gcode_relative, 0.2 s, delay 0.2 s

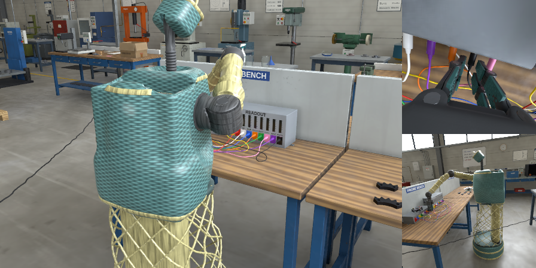R 838 243 63, 7 -1 -100, -17 -99 0, 24. Base. Camera -1195 -770 774, 84 44 -32, 45 -89 -2

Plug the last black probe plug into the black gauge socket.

G91 G1 X-3.9 Y1.7 Z9.4 A0.0 B0.0 C0.0 S23.7
